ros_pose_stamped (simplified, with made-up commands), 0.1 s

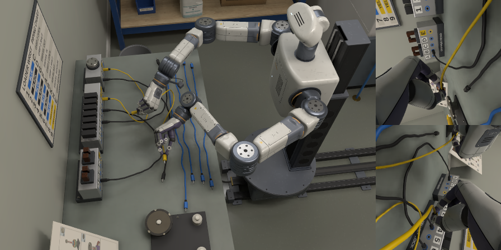R 727 48 96, 78 0 -63, -1 100 -1, 0, tips 14 37 125, 16 57 126, 6 44 67, -10 42 59, -21 40 54. L 640 256 87, 11 83 -54, -99 10 -5, 0, tips 14 -36 124, 17 -56 125, 7 -44 67, -10 -42 59, -22 -41 54. Base. Camera 609 988 1322, -5 -57 -82, -99 11 -2
right_pose: {position: {x: 0.7272, y: 0.0475, z: 0.0958}, orientation: {x: -0.008, y: 0.902, z: -0.004, w: 0.431}}
right_gripper: {position: 0.0000}
right_thumb: {thumb_x: 0.0144, thumb_y: 0.0368, thumb_z: 0.1248}
right_index: {index_x: 0.0160, index_y: 0.0566, index_z: 0.1259}
right_middle: {middle_x: 0.0064, middle_y: 0.0440, middle_z: 0.0670}
right_ring: {ring_x: -0.0097, ring_y: 0.0418, ring_z: 0.0590}
right_little: {little_x: -0.0212, little_y: 0.0403, little_z: 0.0535}
left_pose: {position: {x: 0.6401, y: 0.2562, z: 0.0872}, orientation: {x: -0.600, y: 0.642, z: 0.303, w: 0.368}}
left_gripper: {position: 0.0000}
left_thumb: {thumb_x: 0.0139, thumb_y: -0.0358, thumb_z: 0.1236}
left_index: {index_x: 0.0166, index_y: -0.0559, index_z: 0.1253}
left_middle: {middle_x: 0.0066, middle_y: -0.0435, middle_z: 0.0669}
left_ring: {ring_x: -0.0101, ring_y: -0.0417, ring_z: 0.0591}
left_little: {little_x: -0.0216, little_y: -0.0409, little_z: 0.0536}
base: {forward: 0.0000, left: 0.0000, turn_left: 0.000}

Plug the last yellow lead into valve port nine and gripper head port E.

right_pose: {position: {x: 0.7401, y: 0.0363, z: 0.0978}, orientation: {x: -0.011, y: 0.902, z: -0.011, w: 0.431}}
right_thumb: {thumb_x: 0.0155, thumb_y: 0.0437, thumb_z: 0.1224}
right_index: {index_x: 0.0161, index_y: 0.0507, index_z: 0.1243}
right_middle: {middle_x: 0.0064, middle_y: 0.0440, middle_z: 0.0667}
right_ring: {ring_x: -0.0099, ring_y: 0.0419, ring_z: 0.0584}
right_little: {little_x: -0.0207, little_y: 0.0403, little_z: 0.0536}
left_pose: {position: {x: 0.6656, y: 0.2504, z: 0.0921}, orientation: {x: -0.541, y: 0.694, z: 0.280, w: 0.384}}
left_thumb: {thumb_x: 0.0149, thumb_y: -0.0428, thumb_z: 0.1216}
left_index: {index_x: 0.0176, index_y: -0.0488, index_z: 0.1233}
left_middle: {middle_x: 0.0066, middle_y: -0.0446, middle_z: 0.0659}
left_ring: {ring_x: -0.0101, ring_y: -0.0417, ring_z: 0.0581}
left_little: {little_x: -0.0208, little_y: -0.0407, little_z: 0.0530}
base: {forward: 0.0001, left: 0.0000, turn_left: 0.000}
